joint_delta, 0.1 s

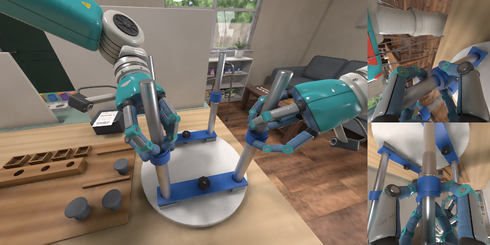R joints 34 79 -61 140 -133 30 155, 338 -179 1017, 38 65 -66, -39 76 53, 29, tips 0 -31 123, 33 0 123, 0 12 117, -12 0 116. L joints 90 26 -103 84 -29 68 114, 306 7 1017, -70 -28 -65, 17 83 -53, 30, tips 0 31 123, 12 0 117, 0 -12 117, -32 0 123. Torso joints 562. Base. Head -8 36. Camera 163 -12 1171, 80 -11 -59, -14 -99 0

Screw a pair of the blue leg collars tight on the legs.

R500499500500499503501485t500506498i492500498m500500501r500500500 L502500498502501497506485t500494499i499500500m500500500r508500498 B500500500
